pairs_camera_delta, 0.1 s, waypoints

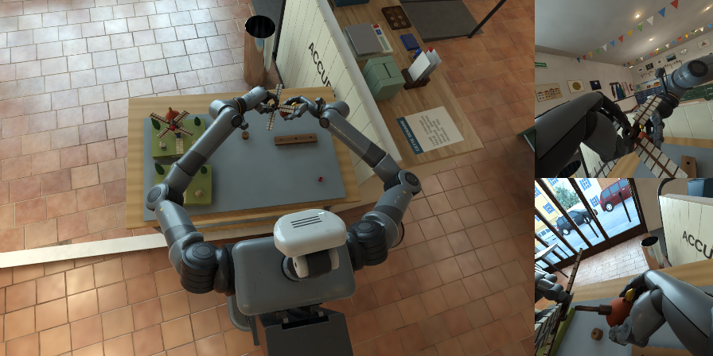R 79 -276 1191, -88 33 35, -7 -81 58, 50, tips 16 13 124, 26 79 125, 6 79 125, -14 42 56. L 20 -281 1107, 58 11 80, -53 81 27, 8, tips 16 -28 123, 25 -62 124, 6 -44 64, -14 -42 57. Base. Camera 1184, 10 -35 -93

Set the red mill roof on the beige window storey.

R: position x=+0 y=+0 z=+0 rotation rx=-0.1 ry=+0.5 rz=+0.6 grip=-14 thumb thumb_x=+2 thumb_y=+28 thumb_z=-5 index index_x=-1 index_y=-14 index_z=-2 middle middle_x=+0 middle_y=-13 middle_z=-3 ring ring_x=+0 ring_y=+0 ring_z=+0 | L: position x=-1 y=+0 z=-1 grip=-8 thumb thumb_x=+1 thumb_y=-12 thumb_z=-3 index index_x=-1 index_y=+12 index_z=-4 middle middle_x=+0 middle_y=+0 middle_z=+1 ring ring_x=+0 ring_y=+1 ring_z=+1 | base forward=+0 left=+0 turn_left=+0.0
